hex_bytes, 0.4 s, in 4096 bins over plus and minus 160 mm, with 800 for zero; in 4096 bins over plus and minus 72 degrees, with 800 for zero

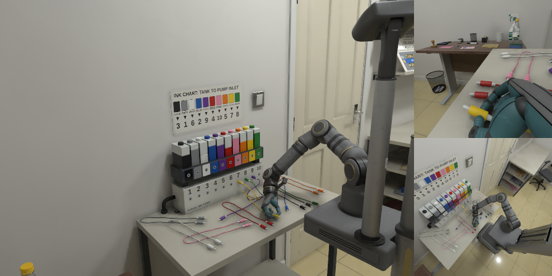R 260 687 1161, 38 67 -64, -86 0 -51, 2, tips 15 28 90, 15 48 91, 5 38 53. Base. Camera 696, -1 26 96, 100 5 0

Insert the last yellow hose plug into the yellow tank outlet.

8E57A84E76247DF9BAFFF80B82A7ED8077DD7E5800800800800800800
